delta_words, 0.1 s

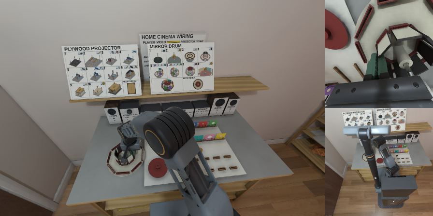R -166 634 388, 0 100 1, -100 0 -8, 3. Base. Head -6 39. Camera 740, 0 63 78, 100 0 0

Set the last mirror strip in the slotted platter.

R down 3 away 1 tipaway 0 close 3 B500500500
